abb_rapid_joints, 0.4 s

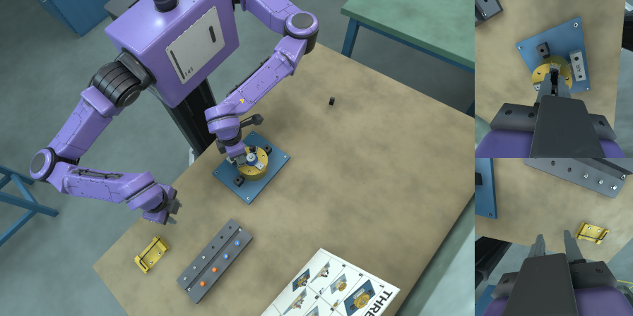R joints 151 108 35 129 -52 -130 48, 358 -400 132, 0 0 -100, 46 -89 0, 40. L joints 85 -5 91 88 -64 -112 8, 388 -142 114, 9 1 -100, -85 51 -7, 14. Torso joints 788. Base. Camera 715 -342 898, -38 22 -90, 74 66 -15
T_ROB_R: MoveAbsJ [151.3,108.3,34.9,128.7,-52.4,-130.5,48.0], vmax, fine, tool0;
T_ROB_R: g_MoveTo 39.7;
T_ROB_L: MoveAbsJ [85.1,-4.9,90.6,88.0,-63.7,-111.8,8.3], vmax, fine, tool0;
T_ROB_L: g_MoveTo 14.3;
Set_torso [788.5];
Set_base [0.0,0.0,0.0];

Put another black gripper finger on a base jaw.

T_ROB_R: MoveAbsJ [151.3,108.4,35.0,128.8,-52.3,-130.6,48.1], vmax, fine, tool0;
T_ROB_L: MoveAbsJ [83.8,-4.7,91.9,84.3,-59.9,-111.9,4.4], vmax, fine, tool0;
T_ROB_L: g_MoveTo 7.3;
Set_base [-0.1,0.0,0.0];
